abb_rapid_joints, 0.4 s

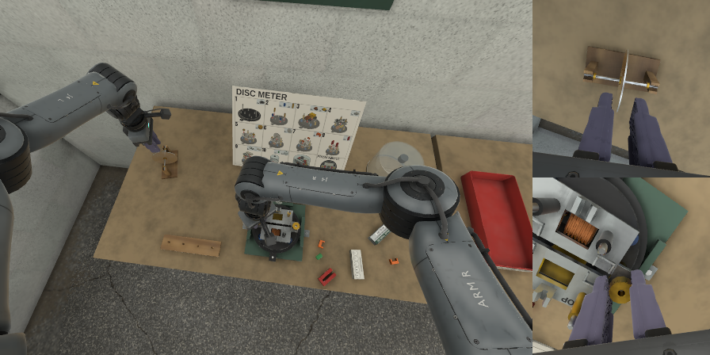R joints 75 0 -106 82 -72 -12 131, 394 54 98, 0 0 -100, -66 75 0, 21. L joints 89 35 -127 51 -59 22 -143, 597 435 141, 0 0 -100, -96 -26 0, 20. Torso joints 546. Base. Head 7 66. Camera 219 7 836, 40 5 -91, 12 -99 0
T_ROB_R: MoveAbsJ [75.1,-0.4,-105.9,82.0,-72.5,-12.3,131.2], vmax, fine, tool0;
T_ROB_R: g_MoveTo 21.4;
T_ROB_L: MoveAbsJ [89.2,35.4,-126.7,50.9,-59.2,21.9,-143.0], vmax, fine, tool0;
T_ROB_L: g_MoveTo 19.8;
Set_torso [546.1];
Set_base [0.0,0.0,0.0];
Set_head [7.0,66.0];

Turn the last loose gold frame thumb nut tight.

T_ROB_R: MoveAbsJ [72.2,0.4,-101.8,81.2,-75.4,-15.5,158.9], vmax, fine, tool0;
T_ROB_R: g_MoveTo 36.4;
T_ROB_L: MoveAbsJ [89.1,35.4,-126.7,50.9,-59.2,21.9,-143.0], vmax, fine, tool0;
